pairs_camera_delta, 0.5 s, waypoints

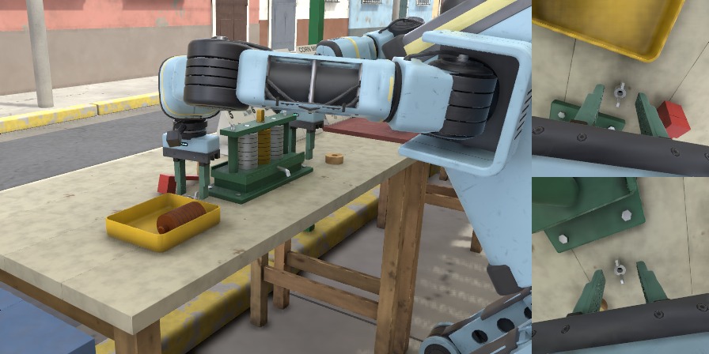R 92 -64 1437, -1 95 30, -76 -20 62, 46. L -154 29 1135, -1 95 30, -89 -15 44, 46. Base. Camera 1201, 1 -95 -30

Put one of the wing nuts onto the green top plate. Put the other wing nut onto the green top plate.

R: position x=+0 y=+13 z=+3 rotation rx=+0.0 ry=+0.0 rz=+0.0 | L: position x=+0 y=+12 z=+4 rotation rx=+0.1 ry=+0.0 rz=+0.0
